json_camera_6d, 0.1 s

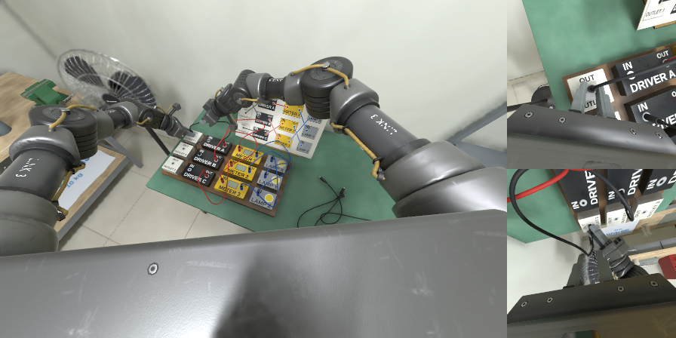R -209 -211 722, -66 11 75, -37 81 -45, 20. L -314 -181 852, 42 11 90, 62 69 -37, 18. Base. Camera 727, 0 -48 -87
{"right": {"position": [-0.209, -0.211, 0.722], "rotation": [0.658, 0.569, 0.493, -0.369, 0.814, -0.448], "gripper": 0.020}, "left": {"position": [-0.314, -0.181, 0.852], "rotation": [0.662, -0.715, -0.224, 0.619, 0.690, -0.374], "gripper": 0.018}, "base": [0.000, 0.000, 0.000]}

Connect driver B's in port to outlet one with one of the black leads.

{"right": {"position": [-0.209, -0.210, 0.722], "rotation": [0.658, 0.569, 0.493, -0.369, 0.815, -0.448], "gripper": 0.022}, "left": {"position": [-0.314, -0.181, 0.851], "rotation": [0.662, -0.715, -0.223, 0.619, 0.690, -0.375], "gripper": 0.022}, "base": [0.000, 0.000, 0.000]}
